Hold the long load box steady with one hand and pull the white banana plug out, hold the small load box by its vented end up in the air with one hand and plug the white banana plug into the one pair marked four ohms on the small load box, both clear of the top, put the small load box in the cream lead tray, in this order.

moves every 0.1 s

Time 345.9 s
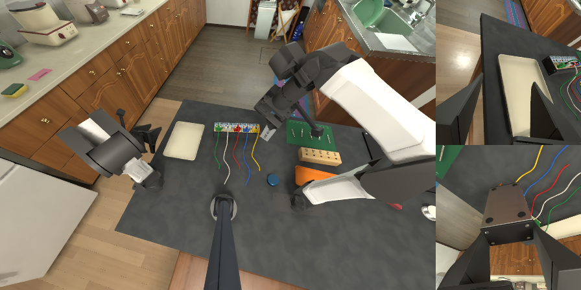C558 R557606340490595529436516425065 L431633362556546569583470452075

R524566489483476501500
R513564498486479503500
R505557503492483505500
R499547507496487505500
R495538509
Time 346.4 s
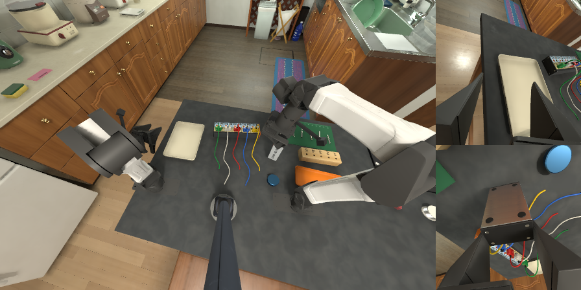C558 R566628334488599505451499413065 L431633362556546569583470452075

R495528509
R496519509502496503500
R497512508
hold
hold
L506499500499505504500
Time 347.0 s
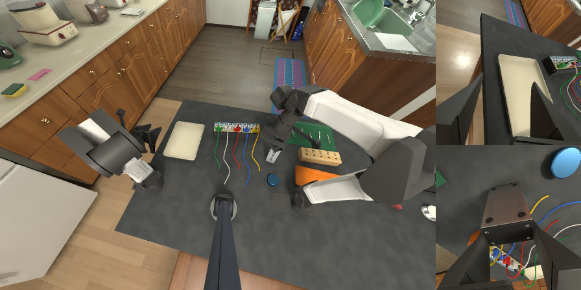C558 R565634334486599504455497411065 L431633362556546568583470452075

L514499500499511509500
L525498500499521517500
R498508506502499502510 L533496500499528523500
L527496500500524522500
R498507505
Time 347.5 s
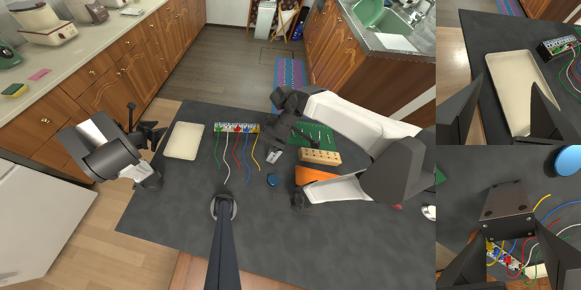C558 R565634336486599506456499410075 L440631363563555555573482434075

L507502497498508510500
R499503501 L504503497498505507500
R501492497498500501500 L513502498498513511500
R502479493 L526501499499524517493
R503464492 L536498501501533524500
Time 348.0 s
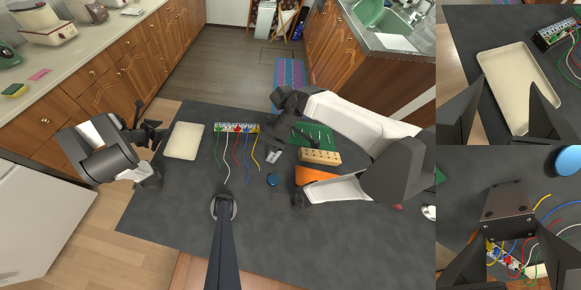C558 R565633335486599505456498410075 L445632362564562545565488425068

R500451497501499503500 L542498501502539528492
R489452514503495510500 L542500501503540530500
R476462530503490518500 L541502500504540530495
R463480545502484525500 L538504499505540530500
R452500557501479529500 L537504499506540530495
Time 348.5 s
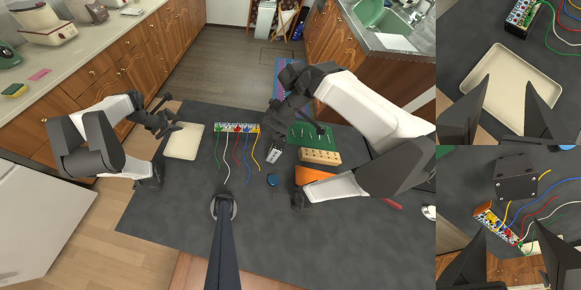C558 R562619342476597510459499409075 L460629363561576522527507404058

R444515563502476533500 L537503500508541529500
R439523567506475536500 L536503501509542529495
R437528568511475538500 L535503501510542528500
R438532566514477538500 L534504502511543528496
R443540552512482532500 L533503501511543527500
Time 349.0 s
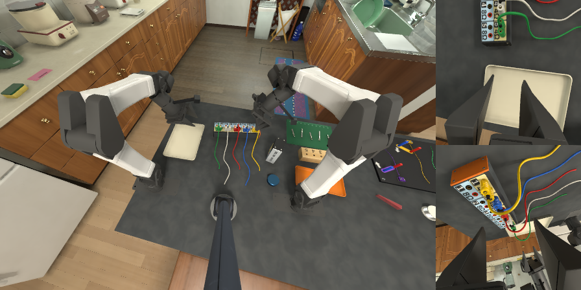C558 R545629360445584500483489402075 L477628364544590506474519405044

R451545536509487525500 L533503502512544527500
R464542521506492516500 L533503502513544526500
R477537510504495508500 L533503502513544525500
R485524507 L532504502514544525500
L532505503514545525500
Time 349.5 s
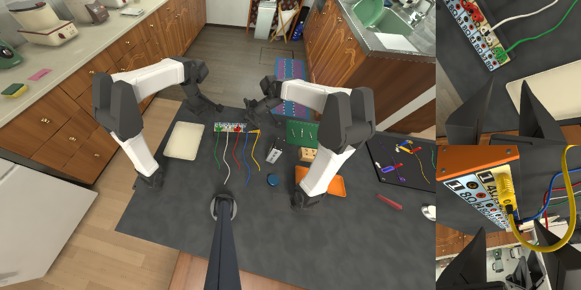C558 R535642369432573499494494400075 L495627365521598506424520438044

L532505504515545525500
L533506505516545524500
L533508506516546524500
L532512506517545523500
L526524507515538520500
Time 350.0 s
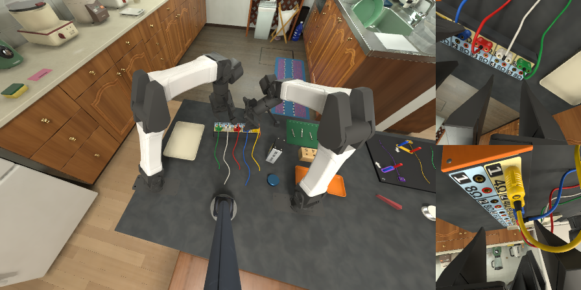C558 R534641371431572502495497400075 L511628367507598519401509486044

L517534507512529516500
L507530508510519510500
L503518510509511504500
L501510509507506501500
hold
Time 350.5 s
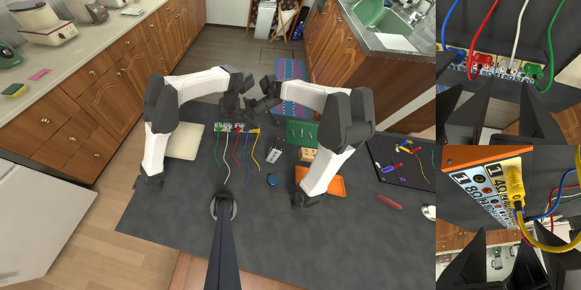C558 R534641371431572502495497400075 L513636367501596526400500506044

hold
hold
R492503497499499503500 L500510503499502500500
R488499496500499505500 L499521502496502500500
R486498495501499506500 L498526502494502500500
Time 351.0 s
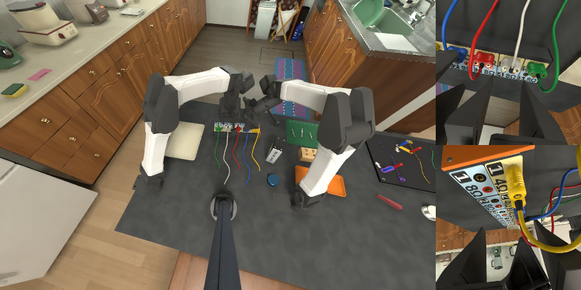C558 R534641371431572502495498400075 L514637368503596527400501507044

R486500493500499506500 L499527501
R490509494499499505500 L498527502
R494518498499498504500 L499526502
R497525502 L499527501
R499531503 L500529501
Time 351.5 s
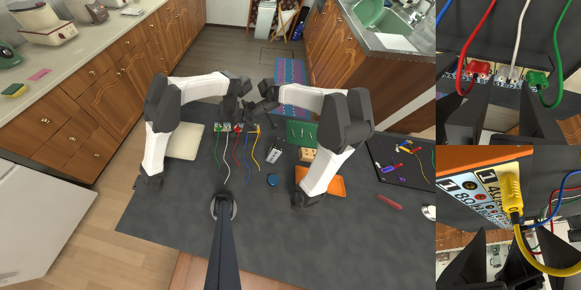C558 R532644370429570501495497400075 L513643368503597524400501508044

R500538503499499502500 L500527502
R501542501 L501525503
R503541500
R504542498
R505537500499500497500
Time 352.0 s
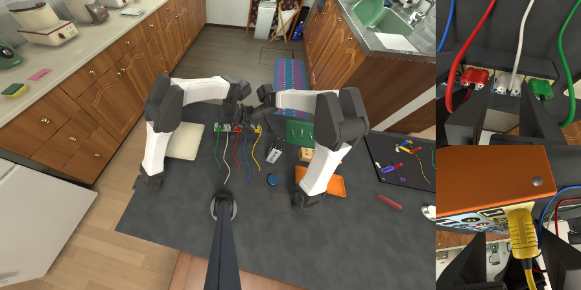C558 R531651371426567501496497400075 L514647368503597524400501508044

hold
hold
hold
hold
R505518499499500497460 L497512500498500502460
R505518499499500497460 L497512500498500502460
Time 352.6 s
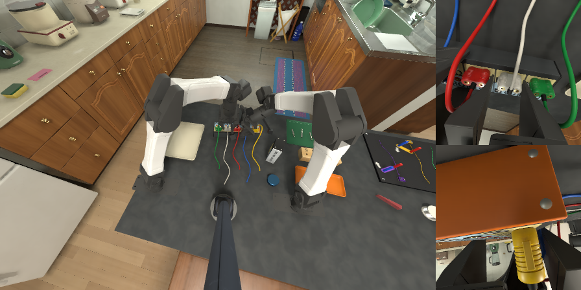C558 R531653371426567501496497400073 L514647369504597525400502508035

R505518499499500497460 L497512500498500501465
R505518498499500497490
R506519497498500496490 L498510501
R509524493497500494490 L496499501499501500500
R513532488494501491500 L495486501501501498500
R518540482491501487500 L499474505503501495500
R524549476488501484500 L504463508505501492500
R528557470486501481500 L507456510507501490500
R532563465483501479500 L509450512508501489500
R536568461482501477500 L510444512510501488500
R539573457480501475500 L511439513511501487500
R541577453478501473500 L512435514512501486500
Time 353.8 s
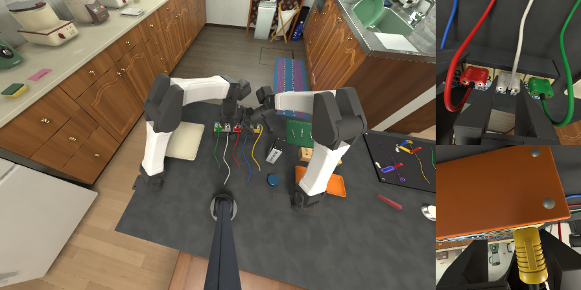C558 R531654371427568501496497400070 L514646369504597524400502508031

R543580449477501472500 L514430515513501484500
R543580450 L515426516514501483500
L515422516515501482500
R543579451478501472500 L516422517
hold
